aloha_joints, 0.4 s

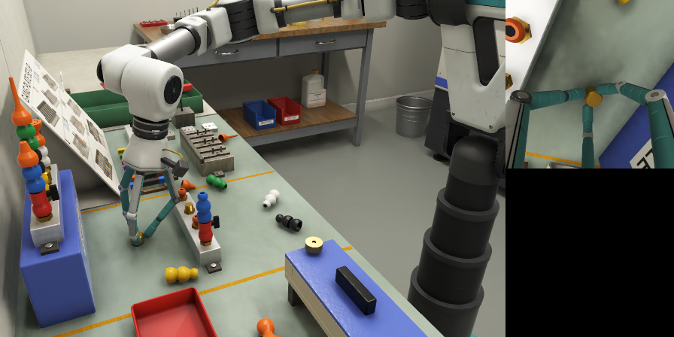R joints 78 44 -85 78 -107 75 -138, 654 -235 19, 21 -3 -98, 97 -12 21, 20, tips 0 -13 197, 18 7 199, -16 6 199. Torso joints 395. Base. Camera 796 452 510, -44 -77 -47, -87 50 -1
[1.354, 0.773, -1.479, 1.364, -1.871, 1.303, -2.404, 0.11, 0.000, -0.013, 0.197, 0.018, 0.007, 0.199, -0.016, 0.006, 0.199, 0.395, 0.000, 0.000, 0.000]

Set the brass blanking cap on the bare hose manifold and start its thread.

[1.353, 0.775, -1.480, 1.368, -1.869, 1.305, -2.403, 0.22, 0.000, -0.026, 0.200, 0.023, 0.013, 0.200, -0.023, 0.013, 0.199, 0.395, 0.000, 0.000, 0.000]
